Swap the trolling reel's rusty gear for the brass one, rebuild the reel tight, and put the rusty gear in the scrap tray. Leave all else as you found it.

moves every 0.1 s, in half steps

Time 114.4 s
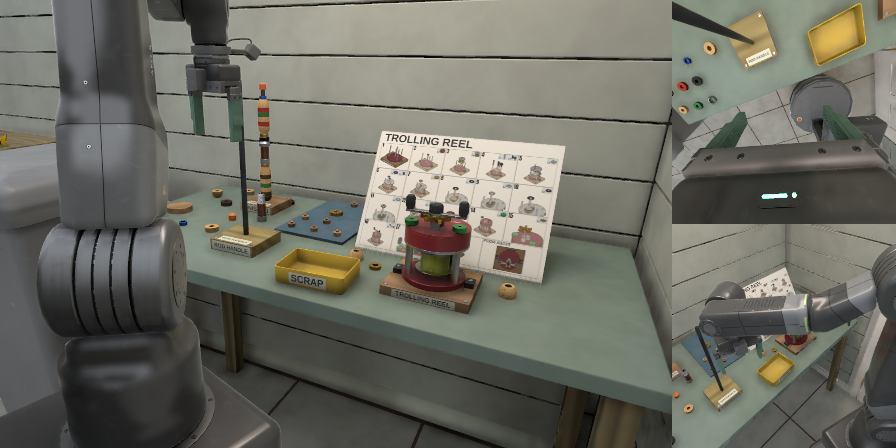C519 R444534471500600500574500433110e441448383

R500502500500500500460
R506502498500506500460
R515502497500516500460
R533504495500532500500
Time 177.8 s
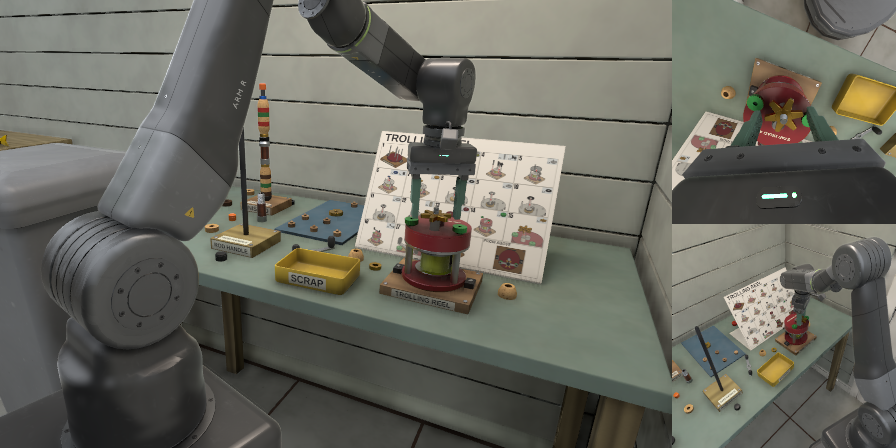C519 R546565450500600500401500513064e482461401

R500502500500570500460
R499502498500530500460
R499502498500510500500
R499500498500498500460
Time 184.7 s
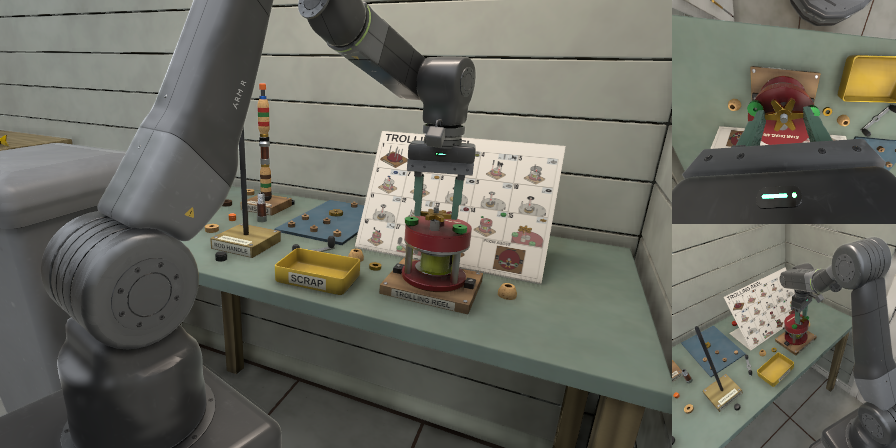C519 R546565450500600500404500526054e482460401

R500502500500386500490
R500502500500382500500
R500502500500382500500
R500502500500382500500
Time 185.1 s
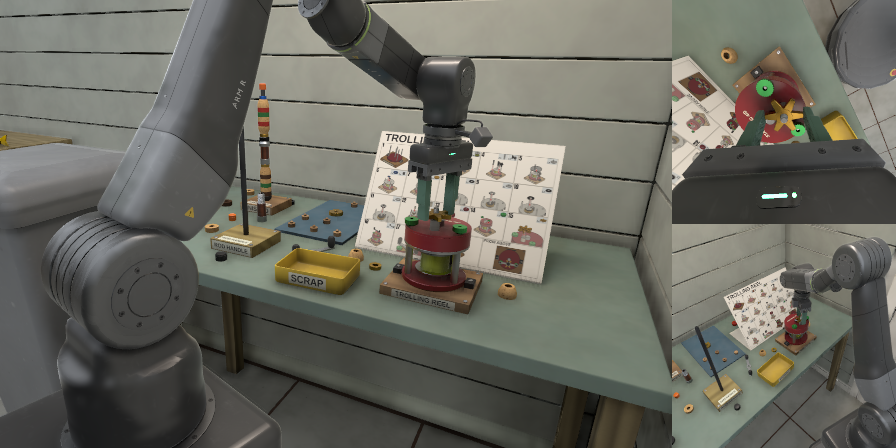C519 R546564450500600500424500435054e482460401

R500502500500382500500
R500502500500382500500
R499502498500382500500
R499502498500382500500
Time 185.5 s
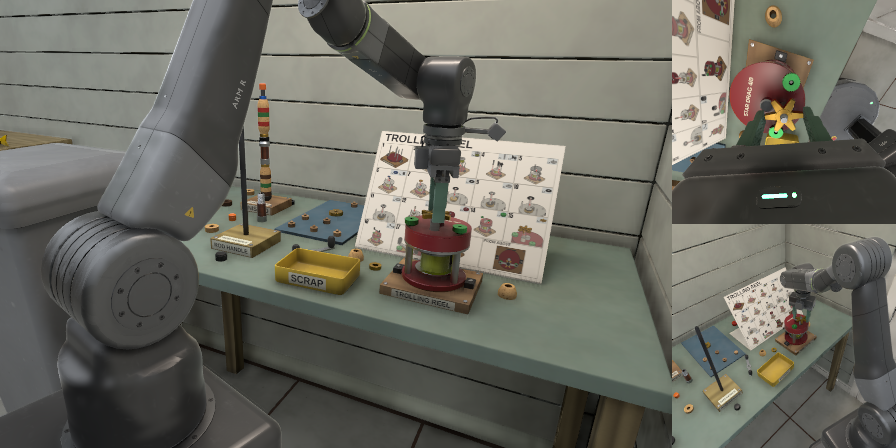C519 R546564450500600501503501400054e482460401

R499502498500382500500
R499502498499382498500
R499502498499382498500
R499502498500382500500
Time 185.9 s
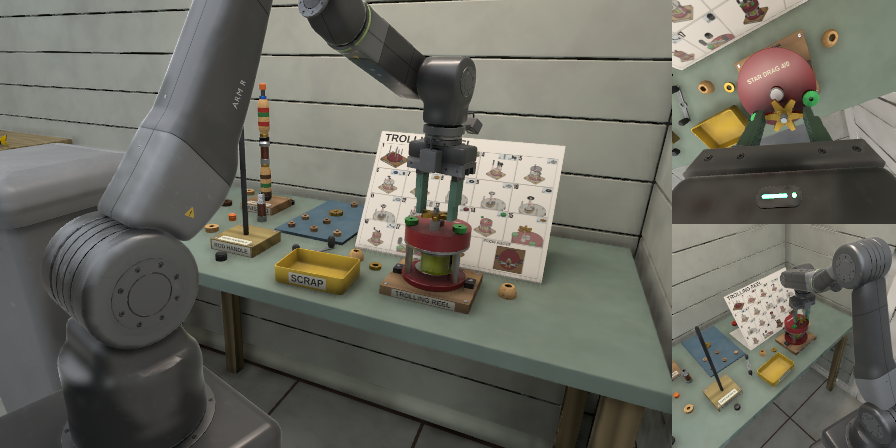C519 R546564450500600501579500439054e482460401

R499502498499382498500
R500502500499382498500
R500502500499382498500
R500502500499382498500
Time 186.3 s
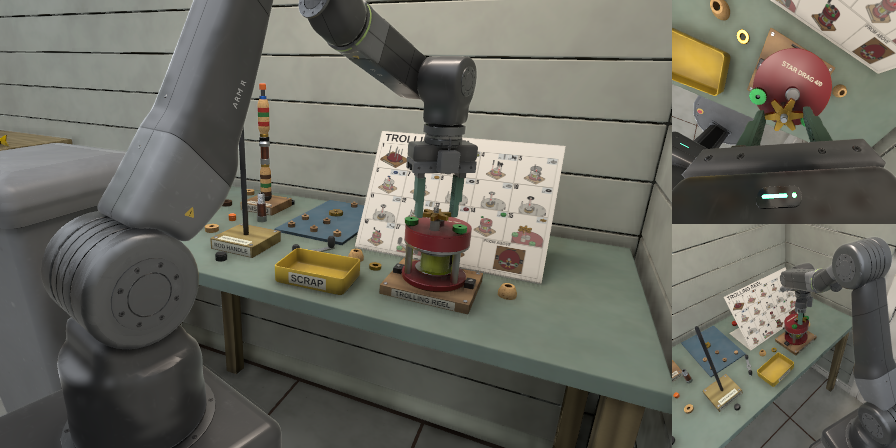C519 R546564450500600500597500523054e482460401

R500502500499384498500
R500502500499382498500
R500502500500382500500
R500502500500382500500
